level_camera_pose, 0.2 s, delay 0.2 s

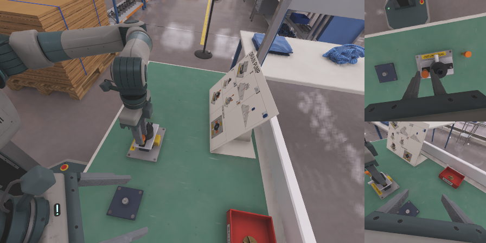R -80 404 102, 63 71 32, 46 0 -89, 110. L -106 485 344, 0 100 0, 17 0 98, 32. Base. Camera 590, 6 75 66, 100 -8 0
R480601276563571532546500411110 L473621336500600500517500598032 B500500500

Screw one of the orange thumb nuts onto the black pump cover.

L473621336500600500423500563032
